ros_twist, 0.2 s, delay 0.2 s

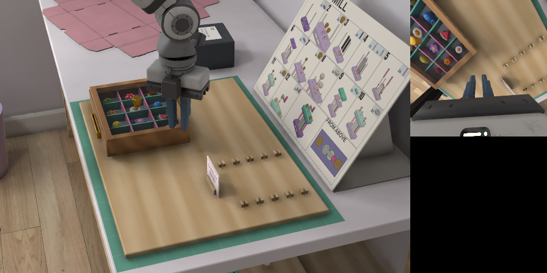R 579 -26 98, -2 0 -100, 78 -63 -2, 14. Base. Camera 281 -1076 795, 26 79 -56, 95 -32 -1

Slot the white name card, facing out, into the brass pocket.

twist: {linear: {x: 0.059, y: -0.202, z: -0.005}, angular: {x: -0.03, y: -0.01, z: 1.15}}
gripper: {position: 0.014}
cmd_vel: {linear: {x: 0.000, y: 0.000}, angular: {z: 0.00}}
